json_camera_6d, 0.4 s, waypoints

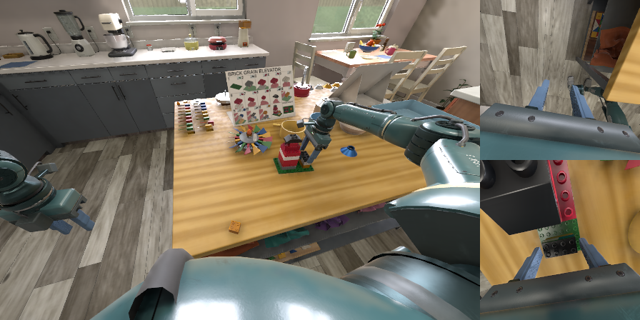R 290 -26 716, -17 73 67, -12 -69 72, 73. L -409 168 412, -1 72 69, 98 -12 14, 41. Base. Head -20 44. Camera 1337, 0 -72 -69
{"right": {"position": [0.290, -0.026, 0.716], "rotation": [-0.979, -0.043, -0.200, -0.117, -0.687, 0.717], "gripper": 0.073}, "left": {"position": [-0.409, 0.168, 0.412], "rotation": [-0.181, -0.680, 0.711, 0.984, -0.117, 0.138], "gripper": 0.041}, "base": [0.000, 0.000, 0.000], "head": [-0.349, 0.763]}

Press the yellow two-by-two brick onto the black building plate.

{"right": {"position": [0.288, -0.099, 0.646], "rotation": [-0.978, -0.040, -0.204, -0.121, -0.688, 0.715], "gripper": 0.073}, "left": {"position": [-0.409, 0.169, 0.412], "rotation": [-0.181, -0.680, 0.711, 0.983, -0.117, 0.138], "gripper": 0.041}, "base": [0.000, 0.000, 0.000], "head": [-0.349, 0.763]}
